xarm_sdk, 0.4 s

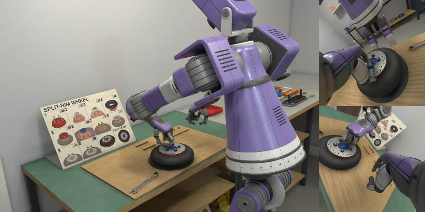R 356 -176 121, -1 0 -100, 87 50 -1, 9, tips 17 30 106, 18 64 108, 6 43 74, -10 40 66. L 387 12 68, -14 -5 -99, 95 29 -14, 2, tips 17 -35 106, 18 -58 108, 6 -45 63, -10 -43 56. Base. Camera -591 967 709, 69 -65 -31, -70 -71 -5
right.set_servo_cartesian([355.8, -176.5, 121.3, -179.7, 0.0, 120.0])
right.set_gripper_position(79)
right.move_thumb(17.3, 29.7, 106.4)
right.move_index(17.8, 64.0, 108.2)
right.move_middle(6.1, 43.3, 73.9)
right.move_ring(-9.8, 40.4, 65.6)
left.set_servo_cartesian([387.0, 12.2, 67.6, -171.7, 0.2, 106.9])
left.set_gripper_position(19)
left.move_thumb(17.1, -34.6, 105.7)
left.move_index(18.2, -58.2, 108.4)
left.move_middle(6.4, -45.1, 62.6)
left.move_ring(-9.9, -42.9, 55.5)
base.move(0.0, 0.0, 0.0)

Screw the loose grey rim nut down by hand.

right.set_servo_cartesian([355.5, -176.3, 121.0, -179.7, 0.0, 120.0])
right.set_gripper_position(81)
right.move_thumb(17.2, 30.3, 106.7)
right.move_index(17.8, 64.4, 108.2)
right.move_middle(6.1, 43.5, 73.5)
right.move_ring(-9.8, 40.3, 64.8)
left.set_servo_cartesian([387.9, 13.2, 66.6, -173.4, -4.6, 141.7])
left.set_gripper_position(52)
left.move_thumb(17.7, -31.4, 105.9)
left.move_index(17.5, -60.3, 108.4)
left.move_middle(6.4, -44.3, 63.1)
left.move_ring(-9.8, -43.0, 55.4)
base.move(-0.1, 0.1, 0.0)
